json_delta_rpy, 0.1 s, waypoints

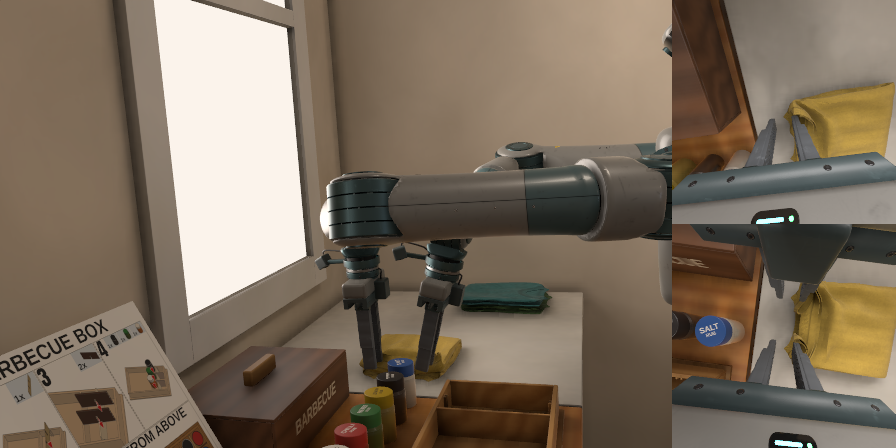R 490 280 823, 21 12 -97, 40 -92 -3, 30. L 583 321 822, -2 -3 -100, 40 -91 2, 29. Base. Camera -270 1264 1258, 69 -71 -13, -72 -69 -8

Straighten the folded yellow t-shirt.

{"right": {"position": {"x": -1.6, "y": 3.4, "z": 5.3}, "rotation": {"roll": 0.2, "pitch": 0.1, "yaw": 0.0}}, "left": {"position": {"x": -2.7, "y": 4.2, "z": 5.4}, "rotation": {"roll": 1.9, "pitch": 0.9, "yaw": -0.1}}, "base": {"forward": 0.3, "left": 0.0, "turn_left": 0.0}}
